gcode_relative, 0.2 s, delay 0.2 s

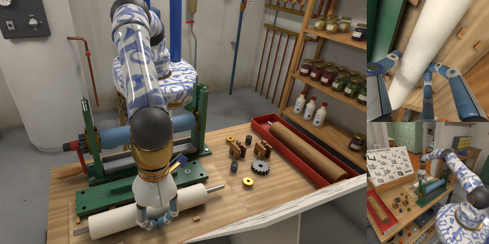R 649 -174 31, -1 0 -100, 100 -1 -1, 41, tips 0 -67 146, 8 5 146, -8 5 147. Base. Camera 987 -261 519, -77 34 -54, 39 92 2

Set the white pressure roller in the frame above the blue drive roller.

G91 G1 X0.0 Y-0.1 Z-0.6 A0.0 B0.0 C0.0 S41.3
